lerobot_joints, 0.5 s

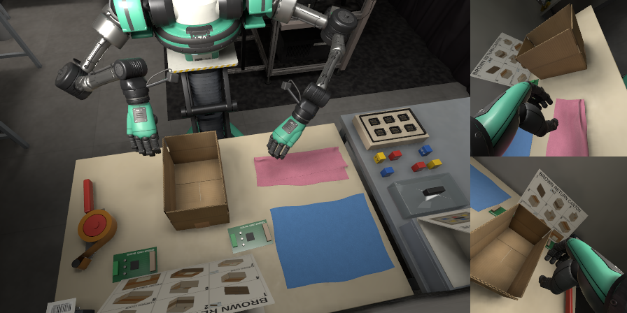R joints 49 48 -35 127 44 -99 50, 465 -182 1054, 0 -1 -100, 100 -1 0, 34, tips 15 22 124, 21 71 125, 4 71 125, -12 71 122, -27 74 109. L joints 62 67 -64 106 94 -56 -29, 474 209 948, 0 1 -100, -49 87 1, 32, tips 15 -24 125, 21 -70 125, 4 -70 125, -12 -71 122, -28 -72 110. Torso joints 297. Base. Camera 934 -24 1711, -50 9 -86, 17 99 0
{"right_j1.pos": 49.4, "right_j2.pos": 48.4, "right_j3.pos": -35.0, "right_j4.pos": 126.9, "right_j5.pos": 43.6, "right_j6.pos": -99.1, "right_j7.pos": 49.5, "right_grip.pos": 35, "right_thumb_x.pos": 15.0, "right_thumb_y.pos": 22.4, "right_thumb_z.pos": 124.2, "right_index_x.pos": 20.8, "right_index_y.pos": 70.9, "right_index_z.pos": 125.1, "right_middle_x.pos": 4.3, "right_middle_y.pos": 71.0, "right_middle_z.pos": 125.4, "right_ring_x.pos": -12.3, "right_ring_y.pos": 71.2, "right_ring_z.pos": 121.7, "right_little_x.pos": -27.3, "right_little_y.pos": 73.6, "right_little_z.pos": 109.4, "left_j1.pos": 61.5, "left_j2.pos": 67.0, "left_j3.pos": -63.8, "left_j4.pos": 106.3, "left_j5.pos": 93.7, "left_j6.pos": -56.3, "left_j7.pos": -29.0, "left_grip.pos": 33, "left_thumb_x.pos": 14.8, "left_thumb_y.pos": -23.5, "left_thumb_z.pos": 124.6, "left_index_x.pos": 20.7, "left_index_y.pos": -70.1, "left_index_z.pos": 125.5, "left_middle_x.pos": 3.8, "left_middle_y.pos": -70.2, "left_middle_z.pos": 125.4, "left_ring_x.pos": -12.4, "left_ring_y.pos": -70.7, "left_ring_z.pos": 121.8, "left_little_x.pos": -27.5, "left_little_y.pos": -72.3, "left_little_z.pos": 109.6, "t1.pos": 297.1, "forward.pos": 0.0, "left.pos": 0.0, "turn_left.pos": 0.0}

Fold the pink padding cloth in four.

{"right_j1.pos": 50.0, "right_j2.pos": 47.7, "right_j3.pos": -35.6, "right_j4.pos": 126.7, "right_j5.pos": 43.2, "right_j6.pos": -99.6, "right_j7.pos": 49.7, "right_grip.pos": 35, "right_thumb_x.pos": 15.1, "right_thumb_y.pos": 22.3, "right_thumb_z.pos": 124.2, "right_index_x.pos": 20.7, "right_index_y.pos": 71.4, "right_index_z.pos": 124.9, "right_middle_x.pos": 4.3, "right_middle_y.pos": 71.1, "right_middle_z.pos": 125.4, "right_ring_x.pos": -12.3, "right_ring_y.pos": 71.3, "right_ring_z.pos": 121.6, "right_little_x.pos": -27.2, "right_little_y.pos": 73.6, "right_little_z.pos": 109.4, "left_j1.pos": 61.3, "left_j2.pos": 67.2, "left_j3.pos": -63.7, "left_j4.pos": 105.9, "left_j5.pos": 94.4, "left_j6.pos": -56.2, "left_j7.pos": -29.8, "left_grip.pos": 33, "left_thumb_x.pos": 14.7, "left_thumb_y.pos": -23.6, "left_thumb_z.pos": 124.6, "left_index_x.pos": 20.7, "left_index_y.pos": -70.1, "left_index_z.pos": 125.5, "left_middle_x.pos": 3.8, "left_middle_y.pos": -70.1, "left_middle_z.pos": 125.5, "left_ring_x.pos": -12.4, "left_ring_y.pos": -70.7, "left_ring_z.pos": 121.8, "left_little_x.pos": -27.6, "left_little_y.pos": -72.1, "left_little_z.pos": 109.5, "t1.pos": 297.1, "forward.pos": 12.4, "left.pos": -80.9, "turn_left.pos": 0.0}
